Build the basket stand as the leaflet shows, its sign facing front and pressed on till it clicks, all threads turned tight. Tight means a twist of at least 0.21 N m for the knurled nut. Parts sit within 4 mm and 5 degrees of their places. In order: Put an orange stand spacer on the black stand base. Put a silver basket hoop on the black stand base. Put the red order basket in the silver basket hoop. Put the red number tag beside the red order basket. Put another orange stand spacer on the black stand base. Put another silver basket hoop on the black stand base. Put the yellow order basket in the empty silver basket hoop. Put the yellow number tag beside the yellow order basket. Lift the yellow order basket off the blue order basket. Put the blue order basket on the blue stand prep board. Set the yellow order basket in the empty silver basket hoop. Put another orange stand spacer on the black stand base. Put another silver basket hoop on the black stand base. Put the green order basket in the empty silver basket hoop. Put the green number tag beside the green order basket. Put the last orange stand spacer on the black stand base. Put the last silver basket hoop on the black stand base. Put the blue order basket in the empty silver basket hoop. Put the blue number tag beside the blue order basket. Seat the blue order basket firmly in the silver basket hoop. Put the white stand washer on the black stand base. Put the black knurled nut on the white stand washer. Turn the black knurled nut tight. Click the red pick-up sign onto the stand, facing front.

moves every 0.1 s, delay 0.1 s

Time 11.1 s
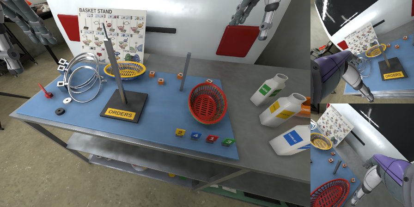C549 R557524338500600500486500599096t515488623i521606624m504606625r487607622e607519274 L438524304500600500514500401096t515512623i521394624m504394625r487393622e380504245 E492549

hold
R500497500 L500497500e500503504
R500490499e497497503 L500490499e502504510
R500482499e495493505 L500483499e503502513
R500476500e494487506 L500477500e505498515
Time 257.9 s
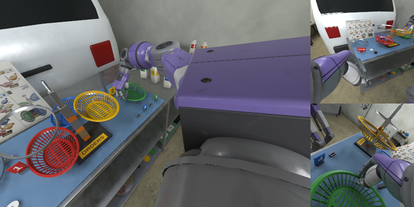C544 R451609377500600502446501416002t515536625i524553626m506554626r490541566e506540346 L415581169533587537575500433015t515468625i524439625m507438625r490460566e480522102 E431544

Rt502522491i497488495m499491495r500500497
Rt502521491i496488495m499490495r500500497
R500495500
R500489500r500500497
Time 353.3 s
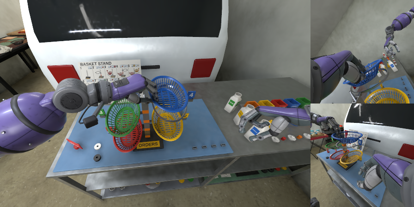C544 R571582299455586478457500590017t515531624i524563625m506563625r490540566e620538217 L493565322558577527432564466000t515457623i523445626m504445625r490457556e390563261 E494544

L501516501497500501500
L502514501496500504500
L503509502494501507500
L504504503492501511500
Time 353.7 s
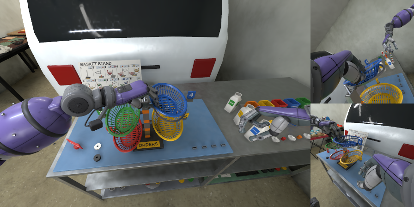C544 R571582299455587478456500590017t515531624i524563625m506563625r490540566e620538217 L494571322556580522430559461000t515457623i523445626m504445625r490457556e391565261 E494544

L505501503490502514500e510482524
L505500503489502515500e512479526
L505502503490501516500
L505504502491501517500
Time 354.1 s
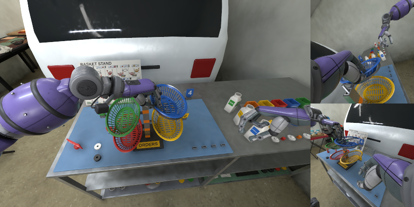C544 R571582299455587478456500590017t515531624i524563625m506563625r490540566e620538217 L496573323538592508418538456000t515458623i523445626m504445624r490457556e395559270 E494544

L505505502492500518500
L504505502493500516500t502484493i498513494m501510495
L503505501495500512500
L502504501496500508500t502481492i498511495
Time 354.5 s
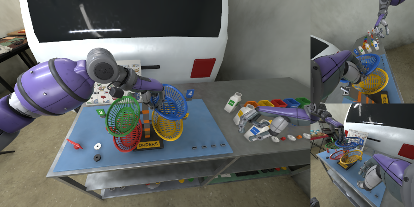C544 R571582299455587478456500590017t515531624i524563625m506563625r490540566e620538217 L496575323517599498412514454000t515460624i524446625m505446624r490457556e403552281 E494544

L501502500i497509497m500508496
hold
hold
hold
L501501501
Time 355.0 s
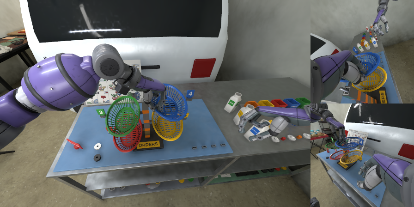C544 R571582299455586478456500590017t515531624i524563625m506563625r490540566e620538217 L497575323510599495412507453000t515462624i524447625m506446624r490457556e406550283 E494544

L502501501
L503501501
L503500502
hold
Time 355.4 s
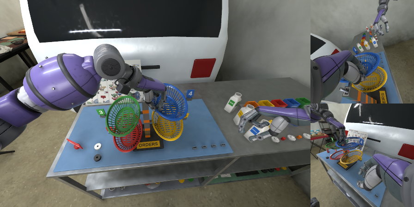C544 R571582299455587478457500590017t515531624i524563625m506563625r490540566e620538217 L497576323510599495412507453000t515462624i524447625m506446624r490457556e407550283 E494544

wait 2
Lt501489496i499505498m500504498
Lt500501500i500501500m500501500
Li500499500m500499500
Lt500501500i500498500m500497500
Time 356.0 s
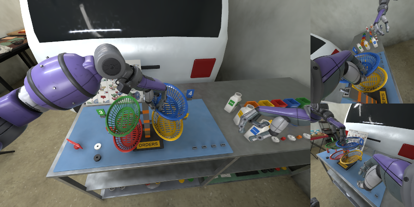C544 R571582299455586478457500590017t515531624i524563625m506563625r490540566e620538217 L498575324510599495412507453003t515464625i524447625m507447624r490457556e407550284 E494544

Lt500501500i500497500m500496500
Lt500502499i500496500m500496500
Lt500508499i500489500m500491501r500502504
L500500500t500511499i500487500m500489501r500503506
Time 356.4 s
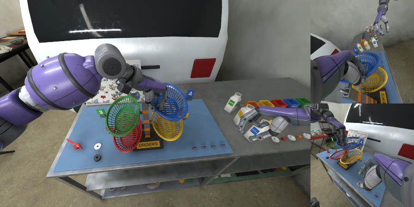C544 R571582299455586478457500590017t515531624i524563625m506563625r490540566e620538217 L498576324510599495412507454009t515466624i524444625m506442624r490457556e407550284 E494544

Lt500508500m500491501r500503507
Li500495500m500495501r500501505
Lt500500501r500500504
hold
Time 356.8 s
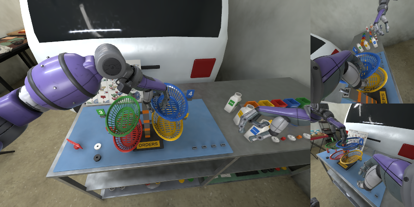C544 R571582299455586478457500590017t515531624i524563625m506563625r490540566e620538217 L498575324510599495412507454029t515475624i524432625m507432625r490460564e407550284 E494544

Lr500500502
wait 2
L500496500
L499490500
L498483501
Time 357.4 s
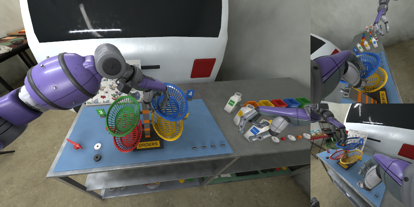C544 R571582299455586478457500590017t515531624i524563625m506563625r490540566e620538217 L498575324510599495412506454028t515475625i524432625m507432625r490460566e407549284 E494544

L498479501
L498481501
L499489501
L500495500
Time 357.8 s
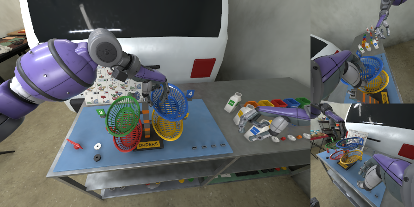C544 R571582299455586478457500590017t515531624i524563625m506563625r490540566e620538217 L497567324510599495412507454028t515475625i524432625m507432625r490460566e407545285 E494544

L500498500
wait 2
Lt500501500i500498501
Lt500509501i499489502m499509494
Lt500522502i497476502m498519478
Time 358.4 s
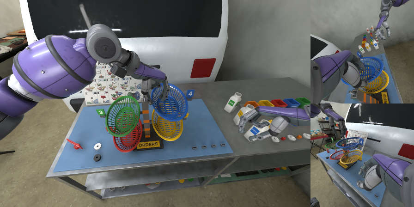C544 R571582299455586478456500590017t515531624i524563625m506563625r490540566e620538217 L497566324510599495412507454029t515475625i524431626m507432625r490460566e408545285 E494544

Lt500531500i495469499m499524460
Lt500529497i492474496m501515459
Lm501505472
Lm500501490
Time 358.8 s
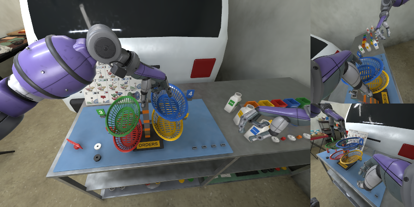C544 R571582299455586478456500590017t515531624i524563625m506563625r490540566e620538217 L497566324510599495412507454061t515504625i519400626m506456587r490460566e407545285 E494544

Lm500500495
Li500496499
L496502496t500495501i500505500
L488507490500499498500t500489501i500511500
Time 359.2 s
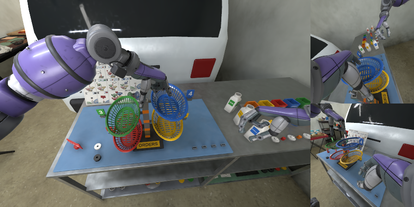C544 R571582299455586478457500590017t515531624i524563625m506563625r490540566e620538217 L496566324510599495412507454071t515512623i515397624m506456574r490460566e407545285 E494544

L479514481499498497500t500487501i500513500
L469520473498498496500t500489499i500513491
L465523469498498494500t500490493i501513483e458512457
L464524467498497494500t500488486i501511484
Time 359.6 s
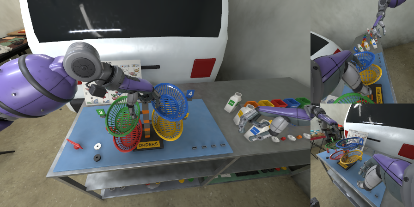C544 R571582299455586478457500590017t515531624i524563625m506563625r490540566e620538217 L486573315516599494413510451047t515497624i515415621m506456574r490460566e397549276 E494544

L464524467498497495500t501489484i500503492
L464524467498498495500t500495491i500502497
L466525470499499495500t500497496i500499500
L468526472499501496500t499497500i500503499r500500499
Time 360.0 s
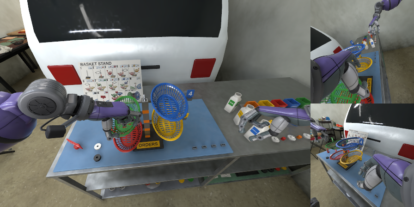C544 R571582299455586478457500590017t515531624i524563625m506563625r490540566e620538217 L470583300524597493417517447032t516486609i516422608m506456574r490460566e380552253 E494544

L470527475500505497500t500498498i500501500r500500501
L472529478502508497500t500497499i500503499r500500499
L476530483503510499500t501493497i501506498m500500497r500500497
L478531487504512500500t501500499i500499500m501500500r500501500
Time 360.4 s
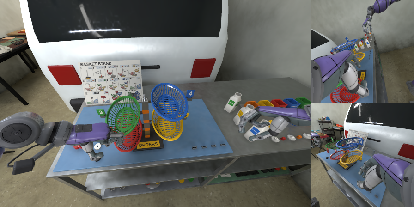C544 R571582299455586478457500590017t515531624i524563625m506563625r490540566e620538217 L458595290528596493414522455028t515483608i516424607m506456574r490460566e372547233 E494544

L479531494504512501500m500500501r500500501
L478532502504509503500t500504500m500500502
L477530510503505505500i500499500
L476528517502501506500
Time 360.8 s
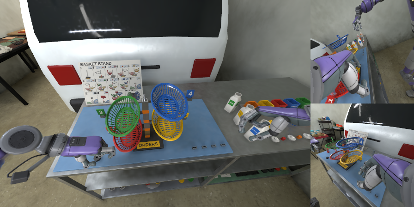C544 R571582299455586478457500590017t515531624i524563625m506563625r490540566e620538217 L448609289525597494407522469028t516483607i516423608m506456574r490460566e372548229 E494544

L475528524502496507500
L473527530501492507500
L472526533501489508500e505509513
L471526536501488508500e506509516
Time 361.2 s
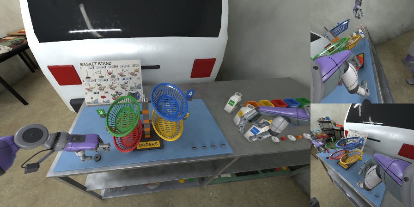C544 R571582299455587478457500590017t515531624i524563625m506563625r490540566e620538217 L437621300516599497408514463029t516483607i516423607m506456574r490460566e374553232 E494544

L471525537501487508500
L471525537500487509500
L475527532500489508500
L482529524501492506500
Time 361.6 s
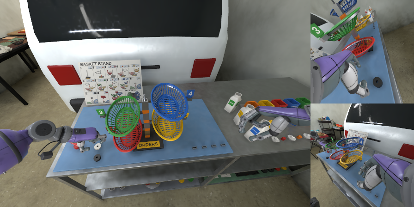C544 R571582299455587478457500590017t515531624i524563625m506563625r490540566e620538217 L424632316504600499416503446029t516483607i516423607m506456574r490460566e377558240 E494544

L490523513501495504500
L496511505
hold
hold
